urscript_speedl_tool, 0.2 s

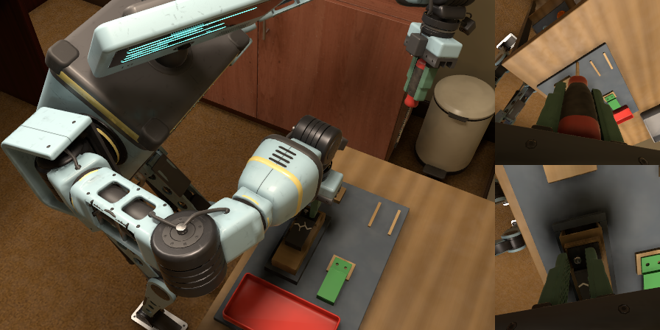R 117 895 624, 1 100 1, 87 0 -48, 20. L 335 734 799, -17 94 -29, 28 -24 -93, 29. Base. Camera 1821, 0 77 64, 100 0 0

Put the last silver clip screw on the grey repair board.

speedl(in_tool([0.000, 0.000, 0.000, 0.00, 0.00, 0.00]), a=5) # right
rq_move(255) # right
speedl(in_tool([0.000, 0.000, 0.000, 0.00, 0.00, 0.00]), a=5) # left
rq_move(255) # left
set_base([0.000, 0.000, 0.00])
